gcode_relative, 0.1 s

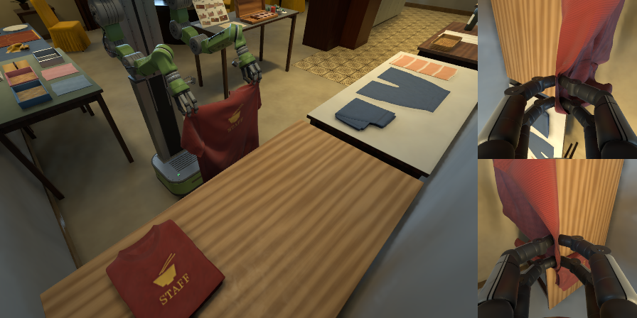R 638 -175 1117, 57 0 -82, 82 0 57, 0, tips 19 -9 144, 18 7 143, -18 7 143, -18 -8 144. L 640 231 1115, 57 0 -82, -82 0 -57, 0, tips 18 8 144, 18 -7 143, -18 -7 144, -18 8 144. Base. Camera 1408 -608 1694, -52 48 -71, 69 72 -2

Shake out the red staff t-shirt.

T1 G91 G1 X-0.8 Y-0.4 Z27.4
T2 G91 G1 X-0.4 Y0.3 Z27.8
